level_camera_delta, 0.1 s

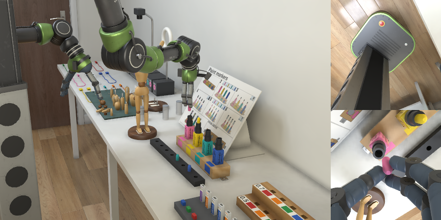R 94 503 1479, -1 100 -3, -25 -4 -97, 1, tips 0 -9 145, 12 13 147, -12 5 145. L -309 454 1425, 0 100 0, 96 0 -28, 126, tips 0 75 145, 12 -74 147, -12 -74 147. Base. Camera 697, 0 34 94, 100 -1 0

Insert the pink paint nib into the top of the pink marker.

R503512512500499500499t500504499i500495498m500500500 L500500500 B500500500
